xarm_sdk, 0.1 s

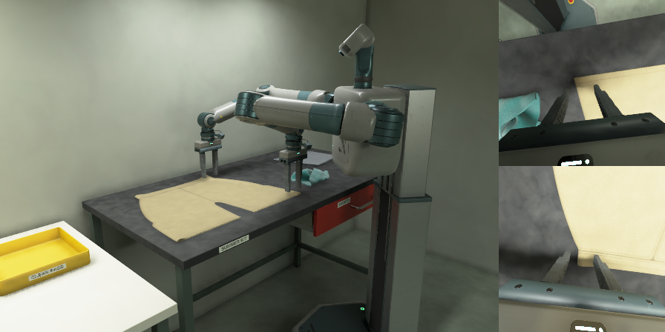R 615 -455 888, -1 0 -100, 77 64 0, 58. L 259 -204 889, 0 0 -100, 77 63 0, 60. Base. Camera 578 1380 1432, -8 -96 -27, -100 9 -2
right.set_servo_cartesian([614.8, -455.3, 888.0, -179.9, -0.4, 129.5])
right.set_gripper_position(383)
left.set_servo_cartesian([258.9, -203.8, 888.9, -180.0, 0.0, 129.3])
left.set_gripper_position(397)
base.move(0.0, 0.0, 0.0)

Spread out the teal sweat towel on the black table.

right.set_servo_cartesian([616.7, -455.0, 877.4, -179.9, -0.4, 129.5])
left.set_servo_cartesian([258.4, -203.1, 879.1, -180.0, 0.0, 129.3])
